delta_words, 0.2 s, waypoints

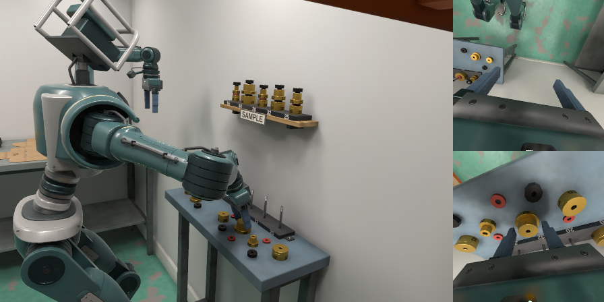R 75 459 912, 30 94 15, -45 0 89, 54. L -302 181 1327, 0 100 0, -47 0 88, 110. Base. Camera 494, 1 25 97, 100 -6 0

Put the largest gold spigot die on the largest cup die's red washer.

R down 6 cw 1 close 38 L right 0 B500500500
